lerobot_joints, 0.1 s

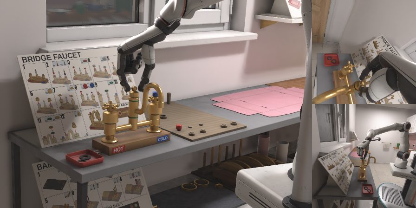R joints -26 9 102 19 50 -68, 540 349 192, 0 1 -100, 46 89 0, 9, tips 15 45 177, 29 86 178, 10 64 99, -14 59 88, -31 58 80. Torso joints 407. Base. Camera -927 921 559, 88 -39 -26, -39 -92 4
{"j1.pos": -26.4, "j2.pos": 8.6, "j3.pos": 102.1, "j4.pos": 19.5, "j5.pos": 49.8, "j6.pos": -68.5, "grip.pos": 6, "thumb_x.pos": 14.9, "thumb_y.pos": 45.2, "thumb_z.pos": 177.1, "index_x.pos": 28.9, "index_y.pos": 86.3, "index_z.pos": 178.2, "middle_x.pos": 9.6, "middle_y.pos": 63.7, "middle_z.pos": 99.1, "ring_x.pos": -13.8, "ring_y.pos": 59.3, "ring_z.pos": 88.0, "little_x.pos": -30.7, "little_y.pos": 57.6, "little_z.pos": 79.9, "t1.pos": 406.9, "forward.pos": 0.0, "left.pos": 0.0, "turn_left.pos": 0.0}

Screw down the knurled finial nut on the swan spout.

{"j1.pos": -26.4, "j2.pos": 8.6, "j3.pos": 102.1, "j4.pos": 19.5, "j5.pos": 49.8, "j6.pos": -68.5, "grip.pos": 0, "thumb_x.pos": 5.3, "thumb_y.pos": 53.4, "thumb_z.pos": 176.6, "index_x.pos": 38.0, "index_y.pos": 78.6, "index_z.pos": 177.7, "middle_x.pos": 9.6, "middle_y.pos": 63.6, "middle_z.pos": 98.6, "ring_x.pos": -13.9, "ring_y.pos": 59.3, "ring_z.pos": 87.5, "little_x.pos": -30.3, "little_y.pos": 57.6, "little_z.pos": 80.1, "t1.pos": 406.9, "forward.pos": -0.2, "left.pos": 0.0, "turn_left.pos": 0.0}
